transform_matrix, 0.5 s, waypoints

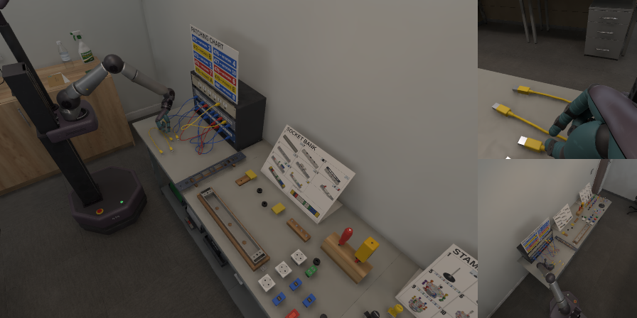R 494 -296 832, 6 -61 -79, -100 -9 0, 0, tips 15 38 124, 16 56 125, 6 43 74, -10 40 66, -21 39 60. Base. Camera 161 -1588 1842, 40 59 -70, 84 -55 2
matrix: 0.073 -0.996 0.056 0.494 -0.789 -0.092 -0.608 -0.296 0.610 0.000 -0.792 0.832; gripper: 0.000; thumb: 0.015 0.038 0.124; index: 0.016 0.056 0.125; middle: 0.006 0.043 0.074; ring: -0.010 0.040 0.066; little: -0.021 0.039 0.060
base: 0.000 0.000 0.000

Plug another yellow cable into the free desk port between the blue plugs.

matrix: 0.066 -0.997 0.050 0.499 -0.789 -0.083 -0.608 -0.327 0.610 0.001 -0.792 0.792; gripper: 0.010; thumb: 0.015 0.029 0.124; index: 0.015 0.065 0.125; middle: 0.006 0.044 0.074; ring: -0.010 0.041 0.066; little: -0.021 0.039 0.059
